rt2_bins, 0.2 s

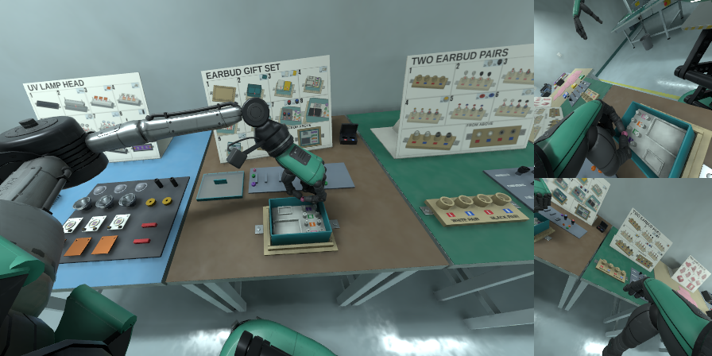R 302 -422 234, 0 0 -100, 98 21 0, 96, tips 15 -12 123, 21 106 124, 4 106 125, -13 107 122, -28 104 102. L 427 65 80, -1 -7 -100, 11 99 -7, 0, tips 17 -35 106, 19 -55 108, 7 -43 70, -10 -40 63, -21 -40 57. Base. Camera 170 32 424, 62 30 -72, 36 -93 -8

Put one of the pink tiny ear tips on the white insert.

0 128 128 128 128 128 128 0 128 128 128 128 128 128 128 128 128 128 128 128 128 128 128 125 125 119 128 128 128 255 128 128 128 128 128 128 128 128 128 128 128 128 128 128 128 128 128 128
